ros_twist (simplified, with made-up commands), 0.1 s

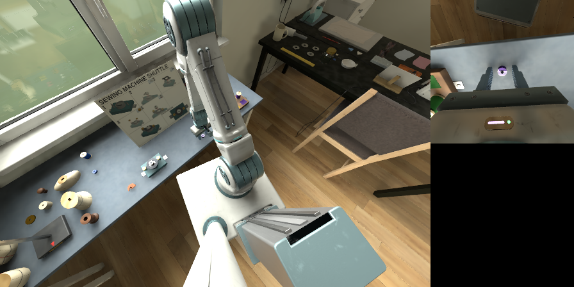R 378 20 13, 1 0 -100, -30 96 0, 41. Base. Camera -21 125 762, 39 -18 -91, -42 -91 0

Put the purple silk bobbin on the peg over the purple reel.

twist: {linear: {x: -0.003, y: 0.003, z: -0.002}, angular: {x: 0.00, y: 0.00, z: 0.00}}
gripper: {position: 0.009}
cmd_vel: {linear: {x: 0.000, y: 0.000}, angular: {z: 0.00}}
